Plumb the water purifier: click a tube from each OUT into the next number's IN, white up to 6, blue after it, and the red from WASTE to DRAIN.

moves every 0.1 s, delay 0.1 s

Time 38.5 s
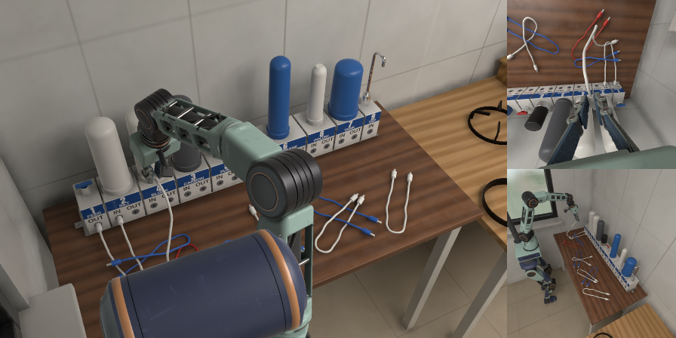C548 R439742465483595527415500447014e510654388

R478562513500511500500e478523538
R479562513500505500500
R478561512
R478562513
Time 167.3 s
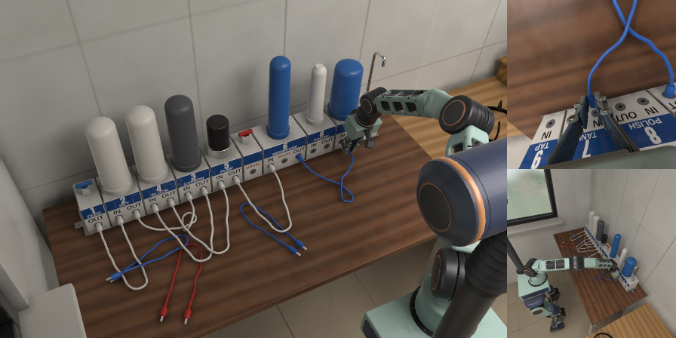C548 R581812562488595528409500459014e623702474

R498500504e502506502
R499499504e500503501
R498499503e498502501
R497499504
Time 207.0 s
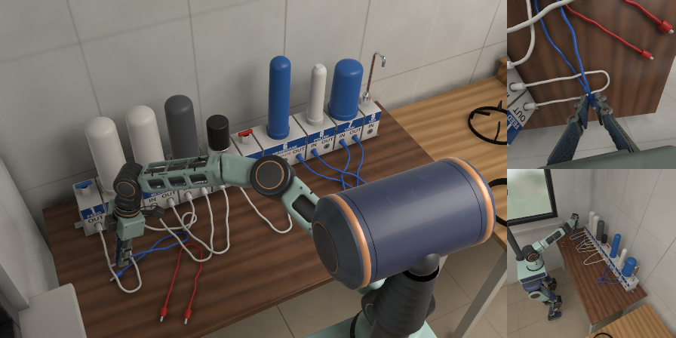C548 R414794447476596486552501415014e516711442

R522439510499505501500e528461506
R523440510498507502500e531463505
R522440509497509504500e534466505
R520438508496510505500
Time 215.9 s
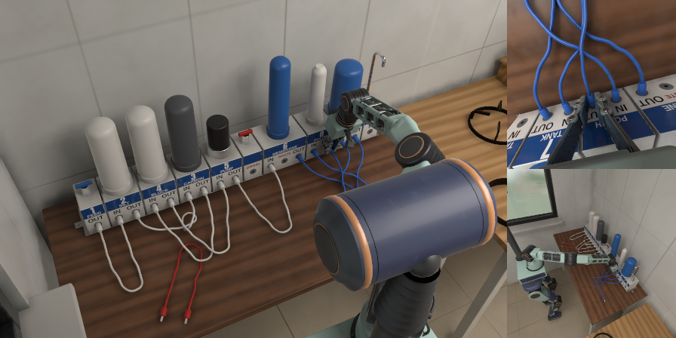C548 R565812562487595528409499459015e597720462

R498494506504500501500
R500495502503500501500
R501495499502500500500
R501496498
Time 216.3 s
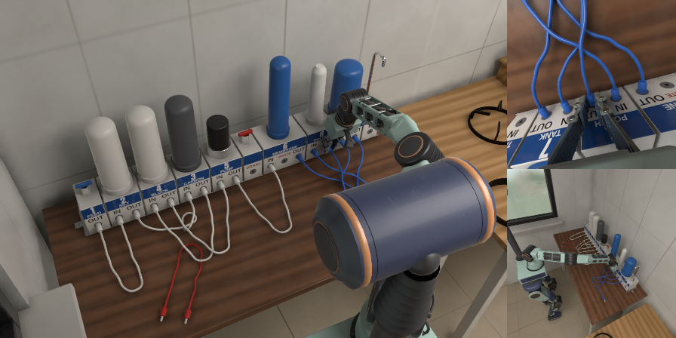C548 R564812562487595529409500459015e598719461

R501496498
hold
hold
R501497499499500500500
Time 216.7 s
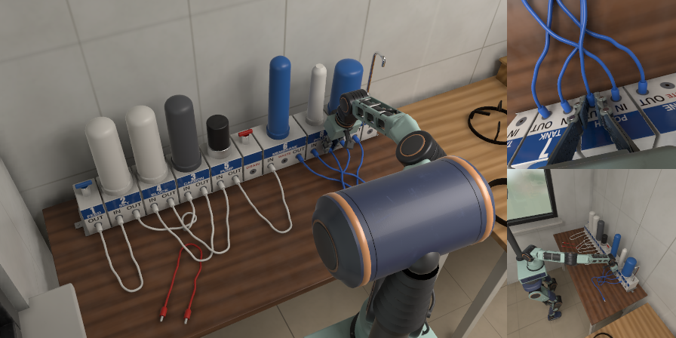C548 R565812562487595530409500459014e599718461

R500498500499500500511
hold
R500499500
hold
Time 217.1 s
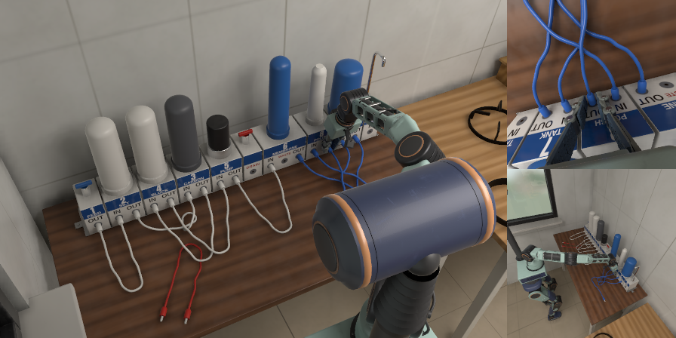C548 R565812562487595529409500459026e598719461

hold
R501500499
R502500497
hold
hold
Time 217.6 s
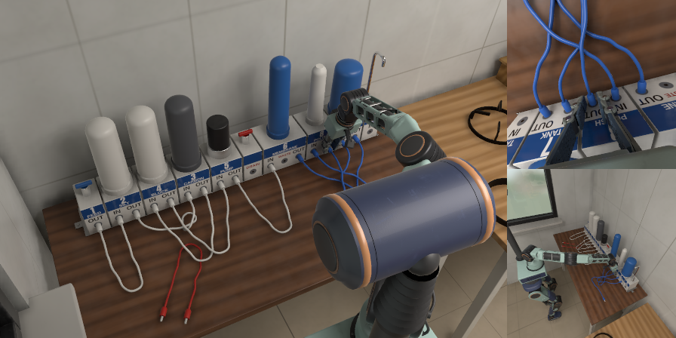C548 R565812561487595529409500459026e599718461

hold
R500500500500500500474
hold
hold
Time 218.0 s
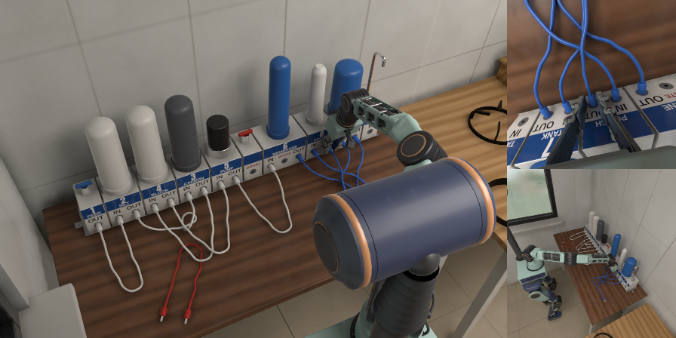C548 R565812561487595529409500459016e599718461

hold
hold
hold
hold
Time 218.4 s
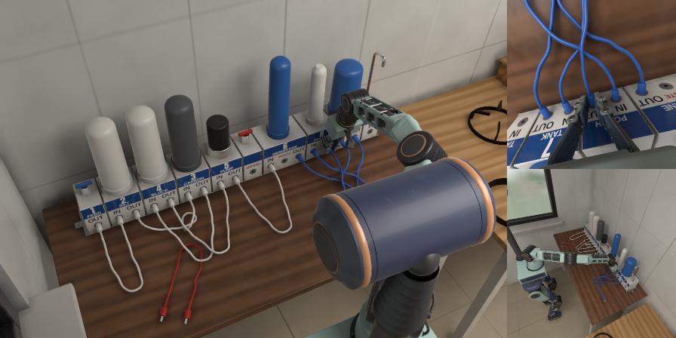C548 R565812561487595529409500458015e599718461

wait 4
R501500501
hold
hold
R500498504501501500500
R498497506
R497496509502501501500
R496495512504500501500
R495495515
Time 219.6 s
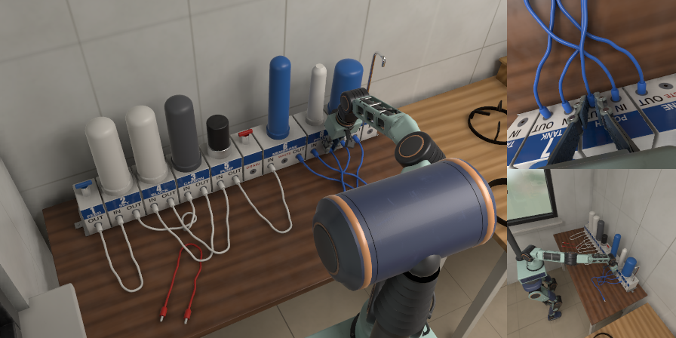C548 R565812561487595528409499459014e598719461

R494494516505501502500
R495493515505501502500
R495492514
R495493514
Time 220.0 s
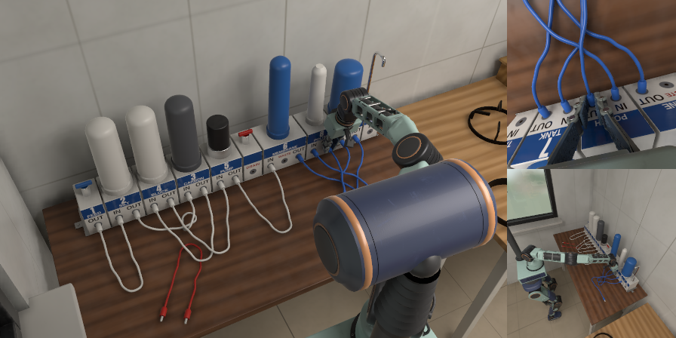C548 R565812562487595527409499458015e596721462

R495494514
hold
R495493514
R498494509504501501500
R500495504e509495498
R501496502503501500500
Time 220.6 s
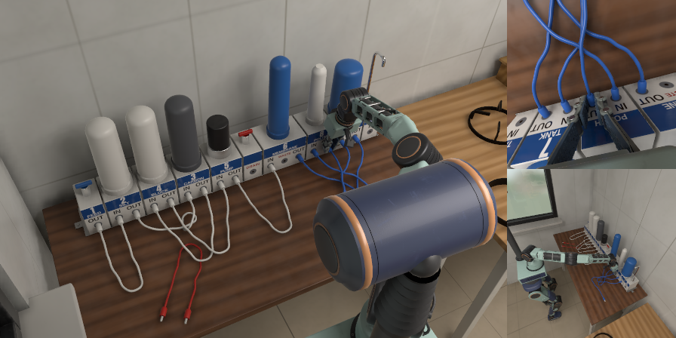C548 R565812562487595528409499459015e598720461

R501496500
R501496500501500500500
hold
hold
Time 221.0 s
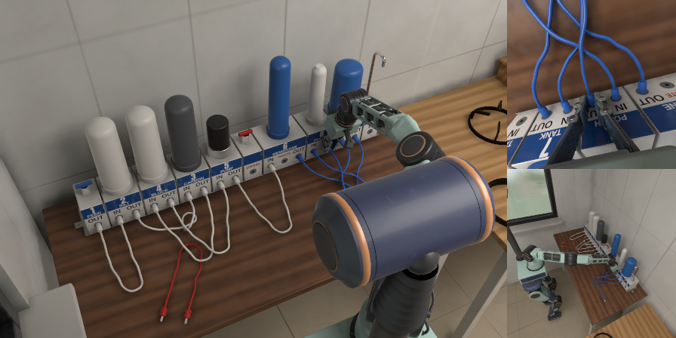C548 R565812562487595529409500458014e599719461

R501497501500501500500
R501498502500501500522
hold
hold
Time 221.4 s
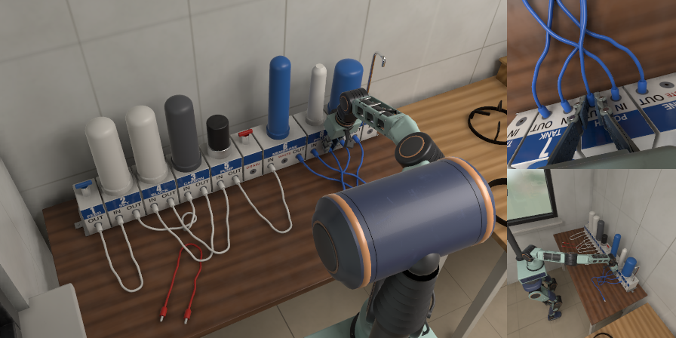C548 R565812562487595529409500459018e598720461

R498499500500500500500
R497500500
hold
R498499500
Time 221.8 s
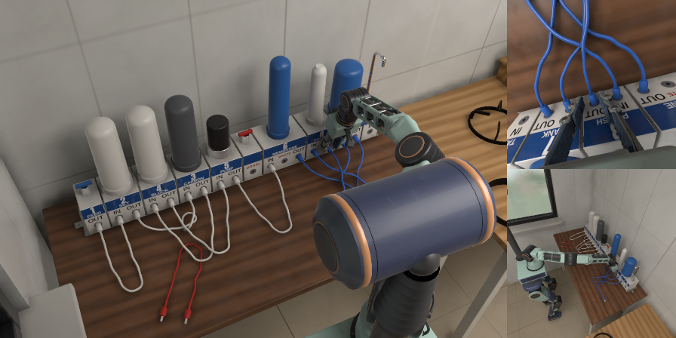C548 R565812562488595529409500459036e598720461

R500490496
R503479489501500501500
R508469480499500500500
R512463473496500499500
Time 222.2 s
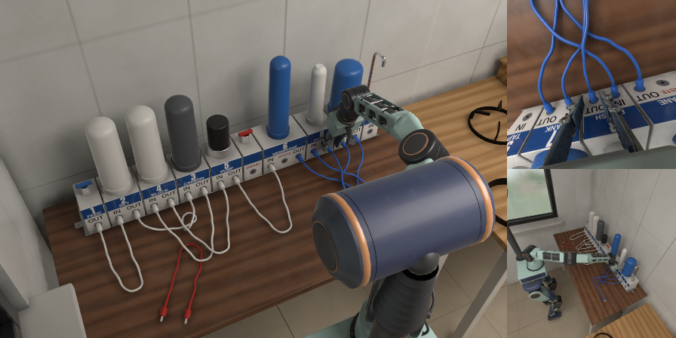C548 R566805559487595529409500459036e603711458

R513460469494500498500
R515459466492500497500e511468482
R514463468491500496500e508476485
R512468471492500497500e505479487
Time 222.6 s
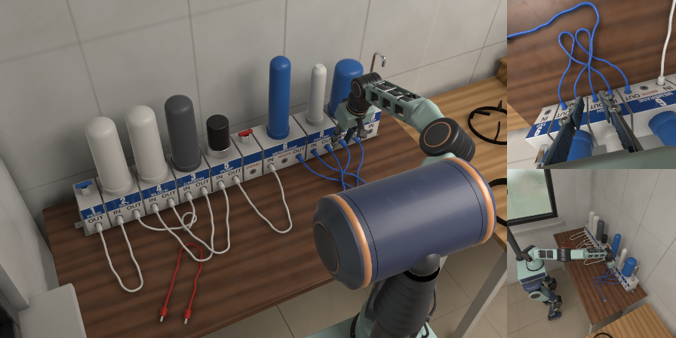C548 R573788546491597521409501459036e608696450

R510474477493500498500
R508478481495500498500
R505486487497500499500
R503492492
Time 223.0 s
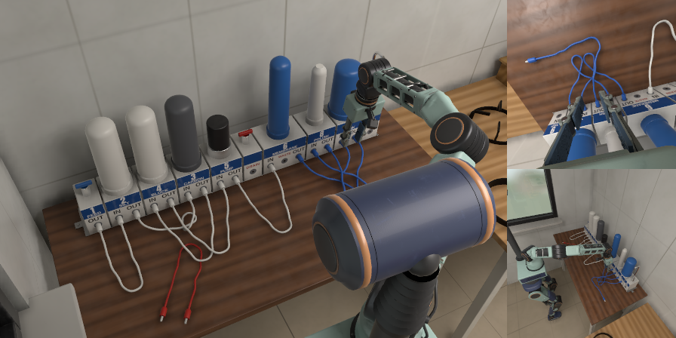C548 R576777536494599514409501459036e609689445

R502496496
hold
hold
hold
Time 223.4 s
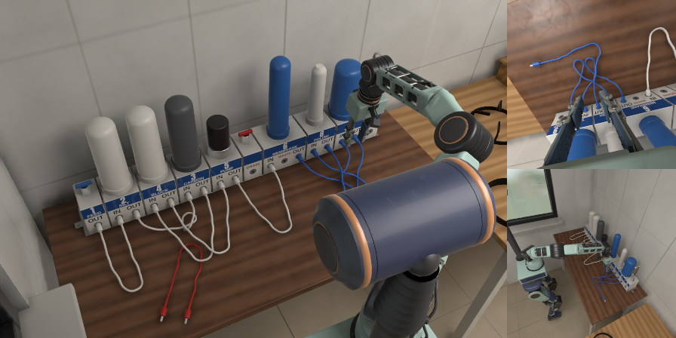C548 R577775535494599513409500459036e609688444

hold
hold
B500497500
B500492500
B500487500
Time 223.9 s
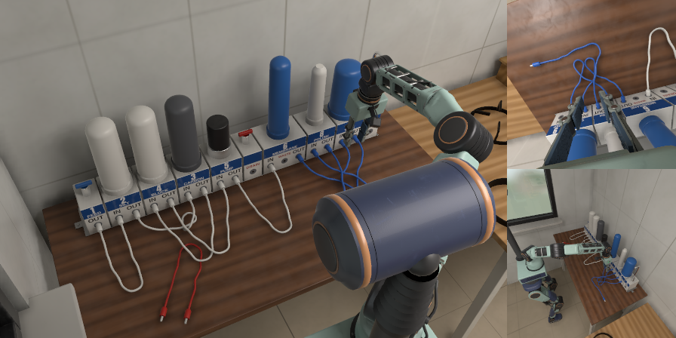C548 R578775535494599513409500459036e611688445

B500482500
B501477500
B501474500
B501470500
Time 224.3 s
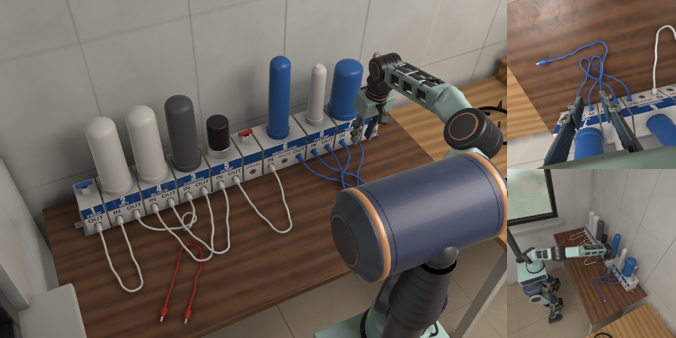C548 R586775538494599513409500459036e619688448

B500467500
B501465500
B501465500
B501464501
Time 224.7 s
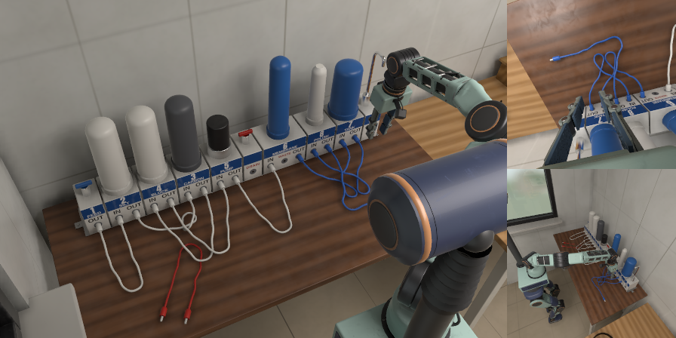C548 R599775545494599513409500459036e633688455

B500465501
B500466500
B501468500
B501470500
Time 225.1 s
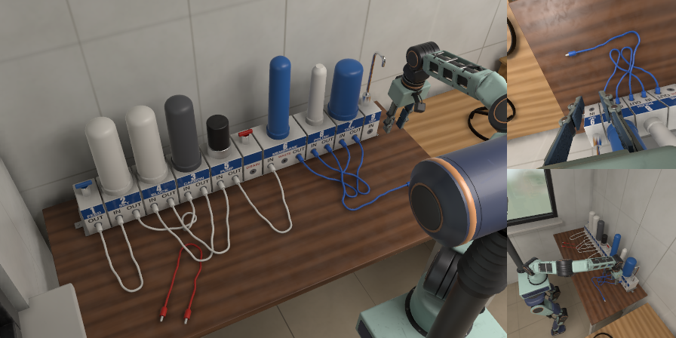C548 R613775551494599513409500459036e647688461

B501473500
B500478500
B500483500
B500487500
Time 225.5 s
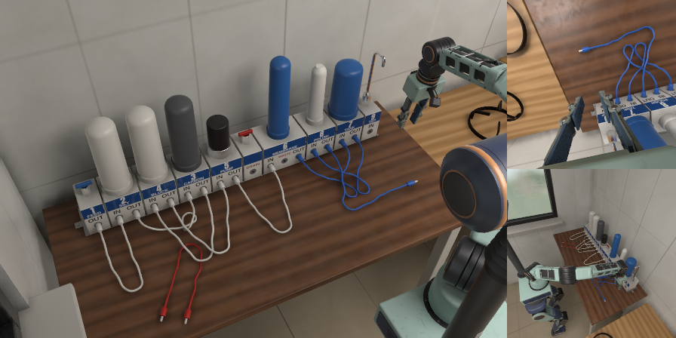C548 R623775556494599513409500459036e656688465

B501492500
hold
hold
hold
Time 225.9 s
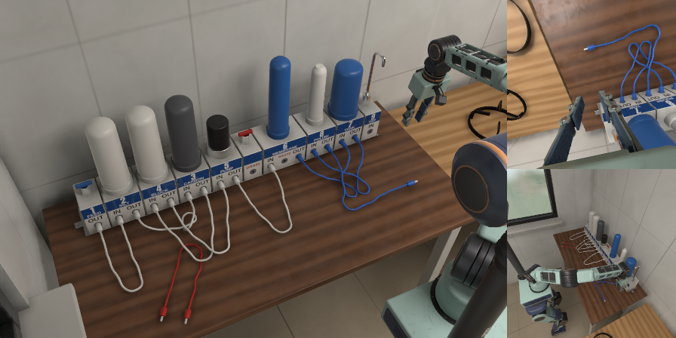C548 R626775557494599513409500459036e658688466

hold
R500501499500501500500
R501507493500505500500
R502513487501511501500
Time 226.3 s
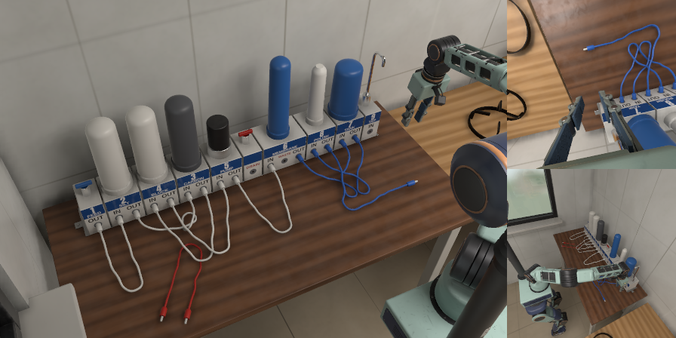C548 R625776556494599513408500461036e658687465

R502515485502519501500
R501515484503525501500
R501517483503530500500
R501517482503532500500e486482491
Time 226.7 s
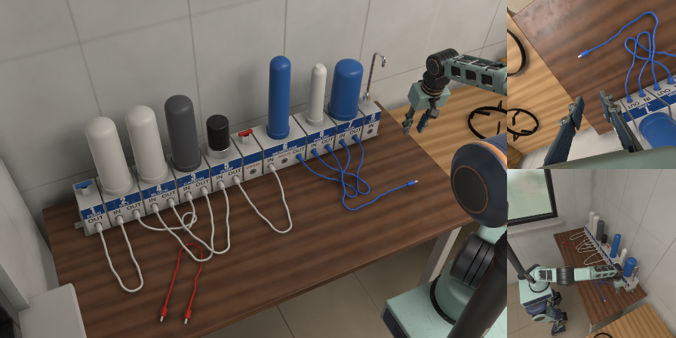C548 R626783550498598518400500491036e656680461

R500517482504532500500e483484494
R501517483504532499500e478485497
R501517483503533499500
R500517484503532499500
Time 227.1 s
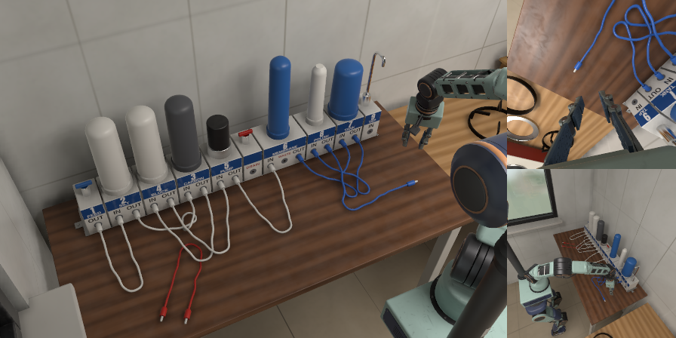C548 R626790542509597522408500539036e647673459

R500517484503532498500
R500516484502532498500
R500515486502529498500e480503508
R501515487502525498500
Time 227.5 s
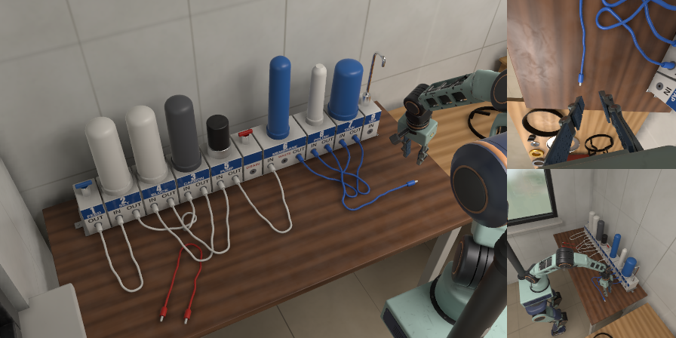C548 R626798535522596518437500577036e636672462

R502517487501519498500
R501517489500513499500
R501515493500507499500
R500511497
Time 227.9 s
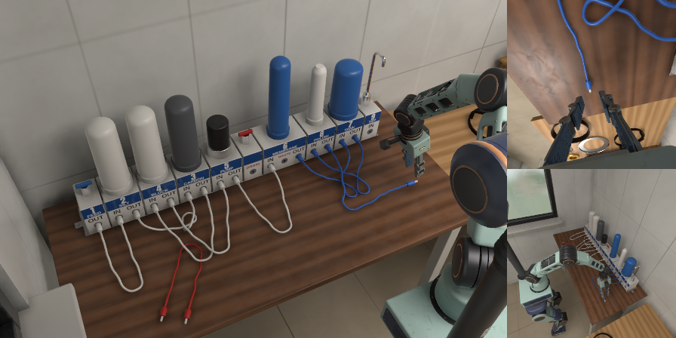C548 R627805530528595513459500591036e631675465

R500506499
hold
hold
R499500500
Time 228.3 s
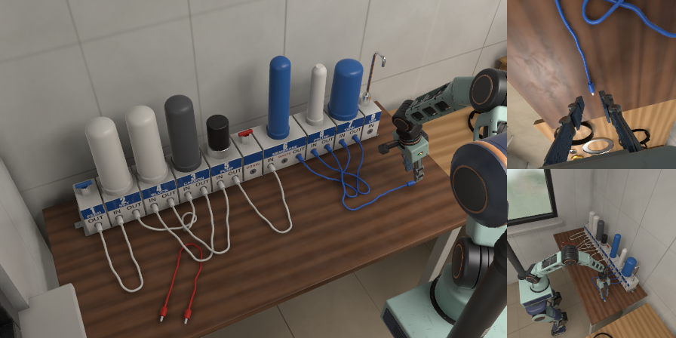C548 R627807529529595513459500591036e630676466

hold
hold
R499500500
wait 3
R499508500500501501500
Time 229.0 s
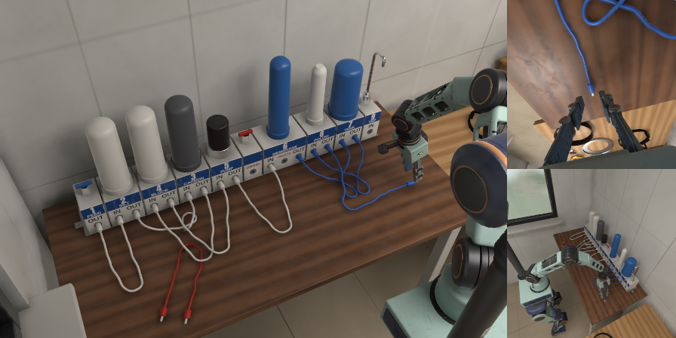C548 R627807529529595513459500591036e630676466

R499515500500502501500
R499520501499503501500
R500521501499504501500
R500519500e500513510
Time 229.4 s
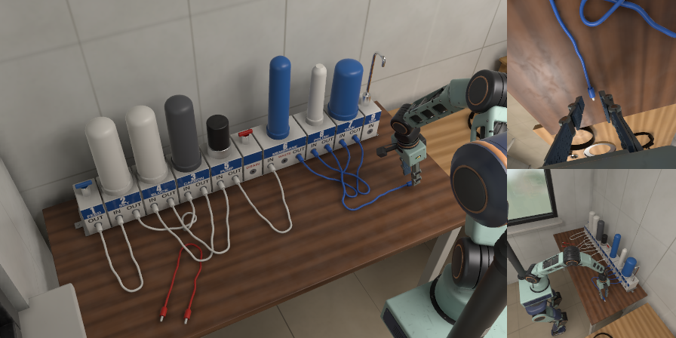C548 R626814529528596511462501593036e630681470

R499514500e500509506
R500510500e499506504
R500507500e499504503
R500503500
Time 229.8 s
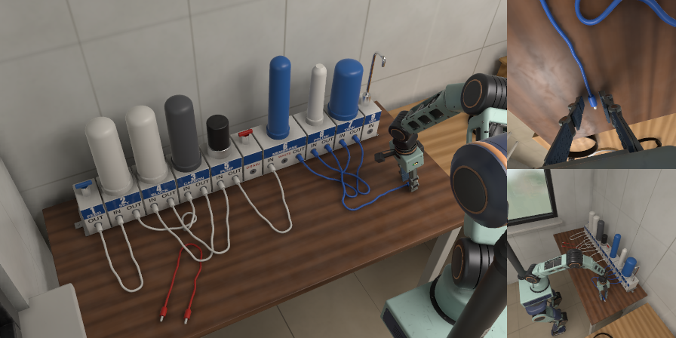C548 R626820529527596510464500593036e629684472

hold
hold
R500503500500500500490
R500503500500500500490
R500503500500500500490
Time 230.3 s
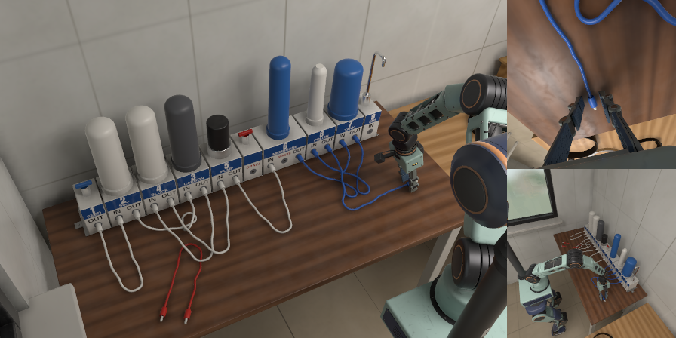C548 R626820529528596510464500593032e629684472

R500502500500500500473
R500502500
hold
hold
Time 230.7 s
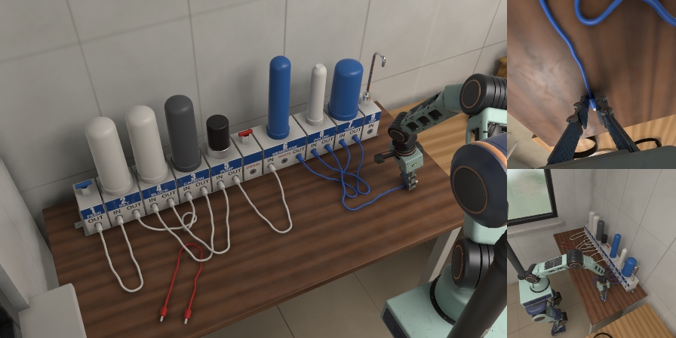C548 R626820529528596510464500593015e629684472

hold
hold
hold
R501490500
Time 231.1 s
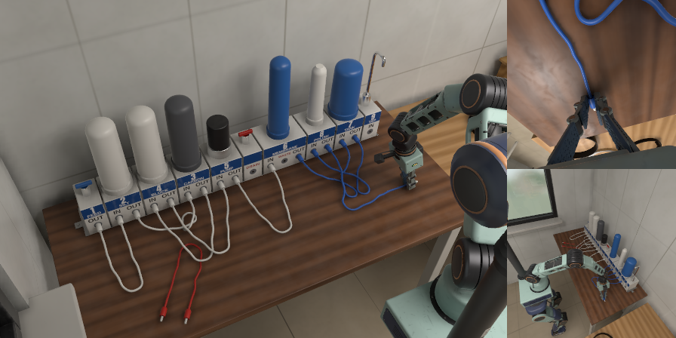C548 R626820529528596510464500593014e629684472

R500477500500499500500
R499465502500493500500
R498462505500486500500
R497465507500479500500e514481481
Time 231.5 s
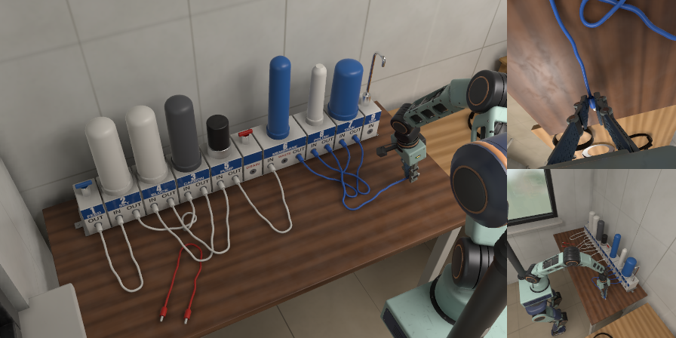C548 R626807530526596514454500589014e631676466

R496473509500475500500e516487485
R494479514500474500500
R492484518500473500500
R490489521500473500500
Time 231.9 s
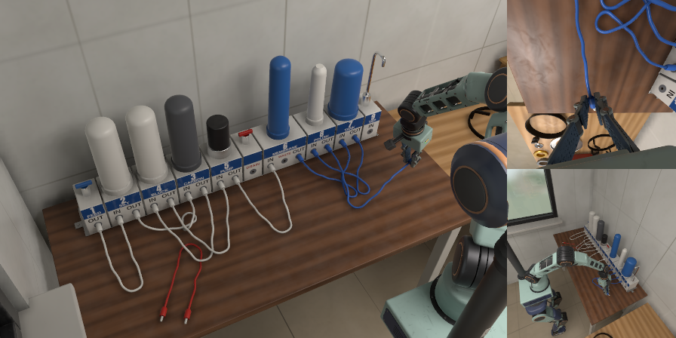C548 R623797536519596523423500564014e637672460

R490493522500474500500
R490497523500474500500
R490499524500474500500e519515508
R490500524500474500500e521519510
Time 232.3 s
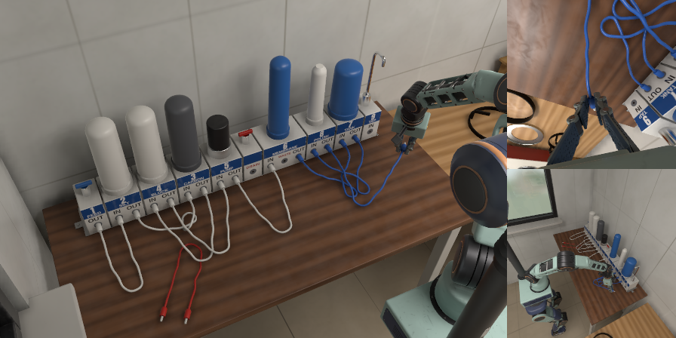C548 R618795546509596528404500529014e644676463

R490501524500473500500e520521511
R489504524501473500500e518524512
R490507523501473500500
R491510521501474500500
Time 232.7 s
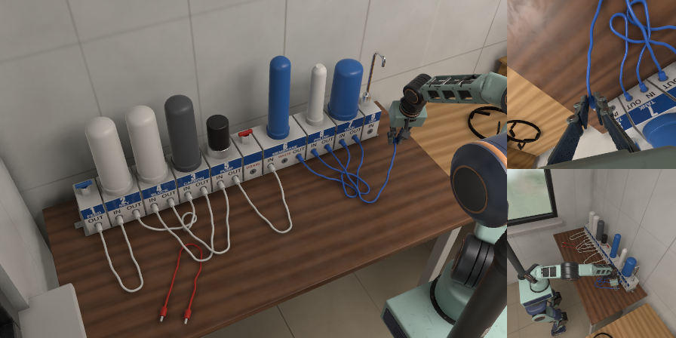C548 R614797557497596529401500489014e652687468

R491515521500475500500
R490523522500480500500
R490528523501487500500
R490526521501494500500
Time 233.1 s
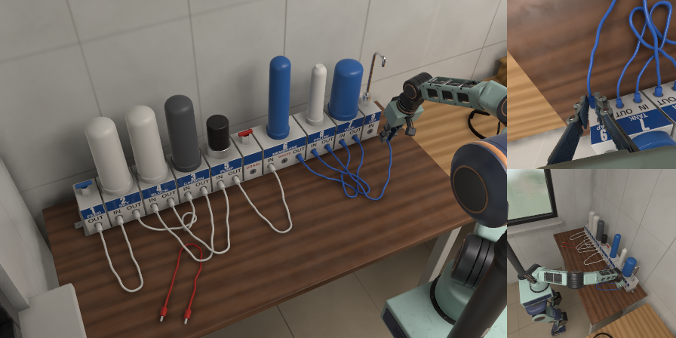C548 R610806567488596526408500460014e654703476

R492520517
R493513513501500500500
R495507509
R498503505
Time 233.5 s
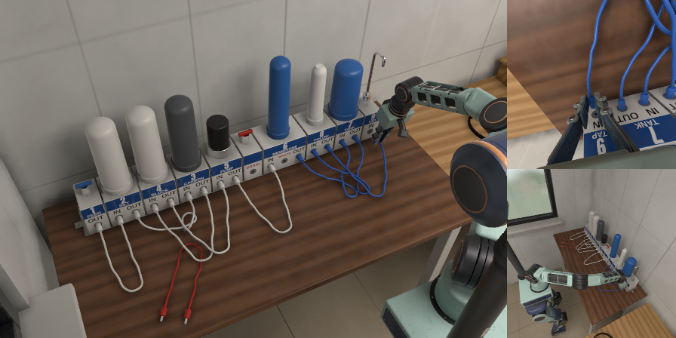C548 R607813573488596527409500459014e649711481

hold
hold
hold
hold
R500499502
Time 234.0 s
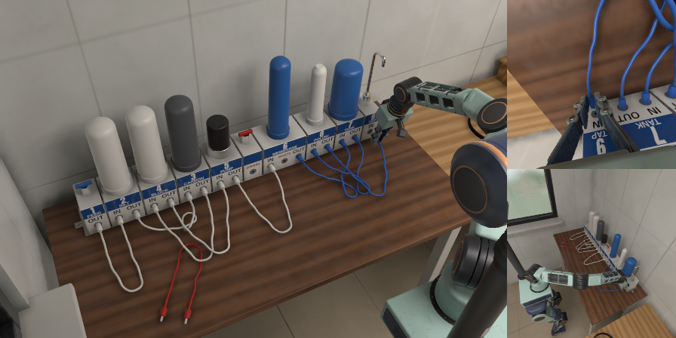C548 R607813573488595527409500459014e649711481

R499498505
R498499505
R499500504
R499499504
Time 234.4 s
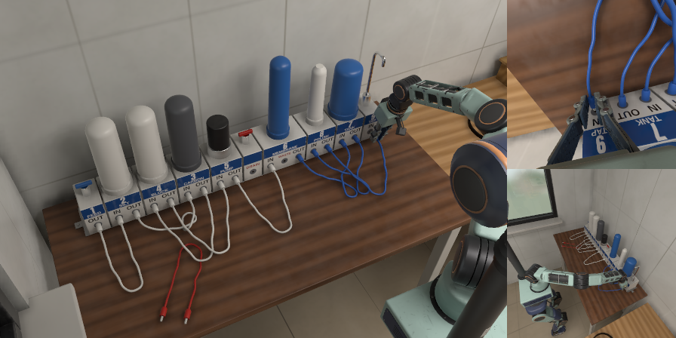C548 R607813575488596527409500459014e648712482

R498498504e499505502
R497499504
R496499506
hold
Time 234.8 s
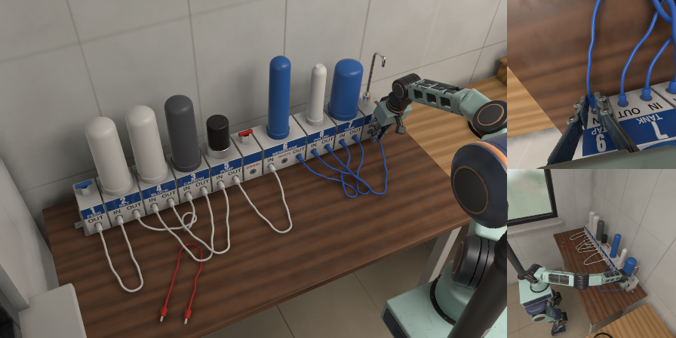C548 R607812576488596526409500459014e647714482

hold
R499501501
R501502497
hold
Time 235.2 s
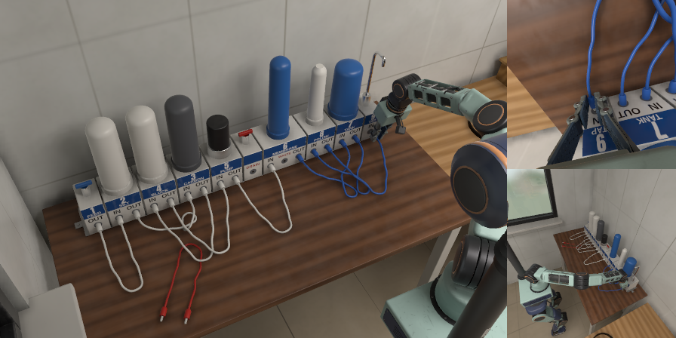C548 R606813575488595527409500459014e648713482

R501500500
R499499504
R498499504
R497499505
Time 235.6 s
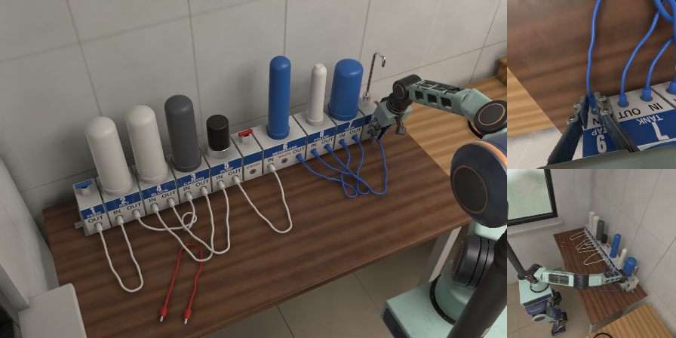C548 R607813576488596526409500459014e648713482

R497499506
hold
R497500506
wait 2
R499500501
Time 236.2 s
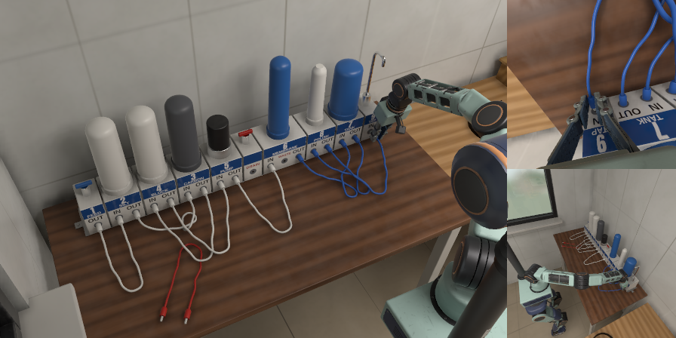C548 R607813576488596526409500459014e647714482

R501501498
hold
R500500500
R499499503
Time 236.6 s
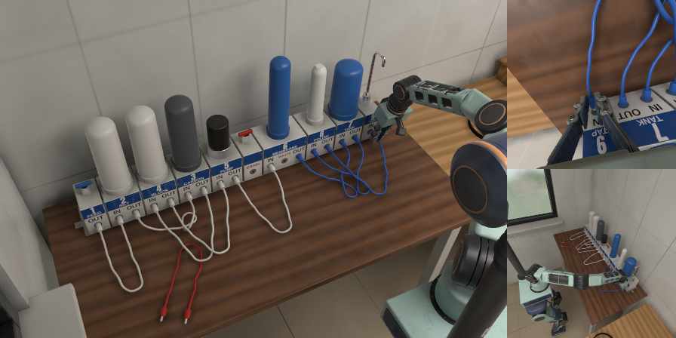C548 R607813575488595527409500459014e648713482

R498498504
R497499505
R497499506
hold
